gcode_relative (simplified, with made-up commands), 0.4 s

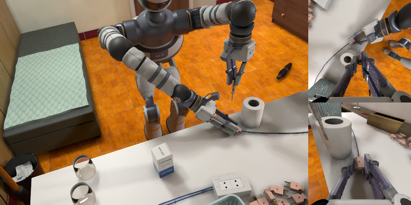R 600 142 31, 49 70 -52, 85 -52 10, 25. L 555 155 214, 0 0 -100, -86 -52 0, 10. Camera 1192 -226 766, -74 11 -66, 24 97 -11

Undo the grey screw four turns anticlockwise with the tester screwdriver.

T1 G91 G1 X-7.0 Y-0.7 Z-5.0 A0.2 B0.0 C-0.6 S0.0
T2 G91 G1 X0.0 Y0.1 Z0.0 A0.0 B0.0 C0.0 S0.0
